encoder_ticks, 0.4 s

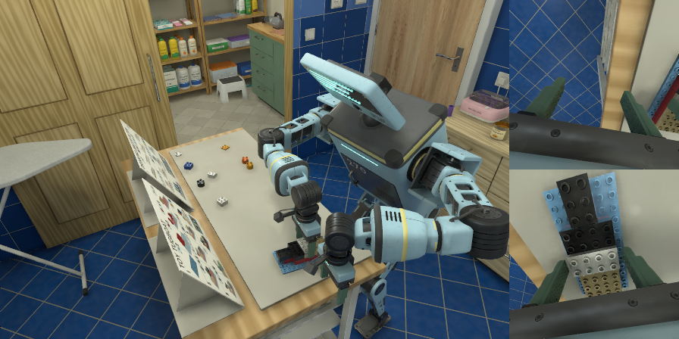R joints 123 -3 -90 78 -87 90 -86, 481 95 905, -1 2 -100, -24 -97 -1, 76. L joints 143 48 -112 96 -76 83 31, 542 283 945, 1 0 -100, -24 -97 0, 79. Torso joints 363. Base. Camera 1001 691 1764, -41 -70 -58, -84 53 -5
3443,2018,1027,2933,1059,3070,1071,76,3677,2589,771,3142,1189,2995,2402,79,363,0,0,2048

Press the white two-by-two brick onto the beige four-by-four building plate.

3463,2016,1044,2926,1079,3093,1062,76,3677,2589,771,3142,1189,2995,2402,79,363,0,0,2048
